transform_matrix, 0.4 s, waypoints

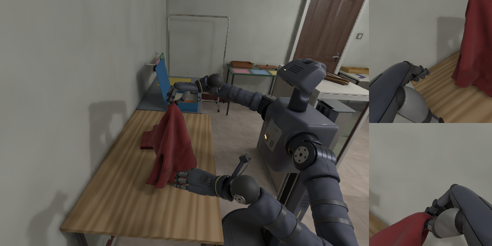R 594 -35 1241, 58 11 -81, 80 12 59, 0, tips 16 36 125, 22 52 126, 1 50 126, -12 46 122, -28 49 109. L 490 283 1080, 15 -45 -88, -89 32 -32, 96, tips 15 12 123, 21 -106 124, 4 -106 125, -13 -107 122, -28 -104 102. Base. Camera 542 778 1607, -1 -87 -50, -100 -1 4
right matrix: -0.157 0.798 0.582 0.594 0.987 0.116 0.107 -0.035 0.018 0.592 -0.806 1.241; gripper: 0.000; thumb: 0.016 0.036 0.125; index: 0.022 0.052 0.126; middle: 0.001 0.050 0.126; ring: -0.012 0.046 0.122; little: -0.028 0.049 0.109
left matrix: -0.428 -0.891 0.154 0.490 -0.831 0.321 -0.454 0.283 0.355 -0.323 -0.877 1.080; gripper: 0.096; thumb: 0.015 0.012 0.123; index: 0.021 -0.106 0.124; middle: 0.004 -0.106 0.125; ring: -0.013 -0.107 0.122; little: -0.028 -0.104 0.102
base: 0.000 0.000 0.000

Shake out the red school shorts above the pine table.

right matrix: -0.206 0.715 0.668 0.596 0.978 0.142 0.151 -0.023 0.013 0.684 -0.729 1.313; thumb: 0.021 0.081 0.101; index: 0.018 0.026 0.113; middle: 0.005 0.038 0.120; ring: -0.012 0.047 0.122
left matrix: -0.564 -0.812 0.150 0.480 -0.706 0.380 -0.598 0.288 0.428 -0.443 -0.788 1.104
